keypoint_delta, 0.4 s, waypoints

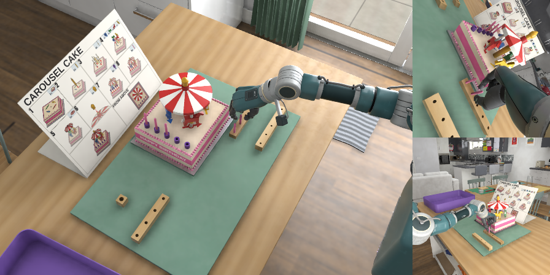R 105 1077 817, -6 98 21, -100 -6 2, 9, tips 15 30 125, 15 64 126, 7 44 74, -10 40 66, -22 39 60. Base. Camera 1143, 0 82 57, 100 0 0

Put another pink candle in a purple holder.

R500502500495499501504500501t499504500i500496500m500500500r500500500l500500500 B500500500
